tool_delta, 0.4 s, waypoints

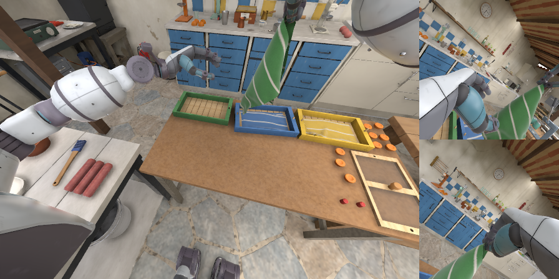R 216 105 481, 30 85 43, 23 -50 84, 0, tips 21 54 152, 33 64 155, 6 59 153. L 12 268 521, 94 25 -22, -27 16 -95, 65, tips 21 -15 153, 30 -101 155, 6 -101 155. Base. Head 15 54. Camera 595, 0 81 58, 100 0 0

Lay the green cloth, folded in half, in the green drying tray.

R500500500t504526488i495478490m501493496 L478500530498489494531t500517500i500484500m500484500 B500500500
